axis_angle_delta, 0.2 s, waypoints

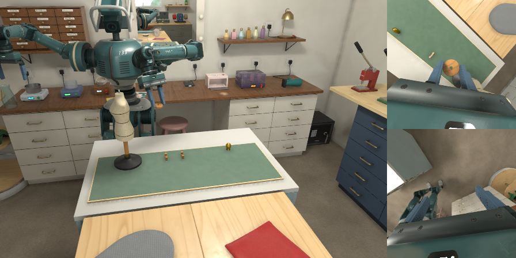R 343 -439 347, 0 0 -100, 0 -100 0, 110. L 531 333 309, 29 28 -91, 70 -71 1, 38. Base. Camera 1579 573 730, -89 -7 -45, -9 100 0

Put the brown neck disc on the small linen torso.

right position: 0.0 0.0 -0.1
left position: 1.4 -8.5 5.7; rotation: -0.49 0.12 0.86 0.8; gripper: 3.0
base: 0.0 0.0 0.0
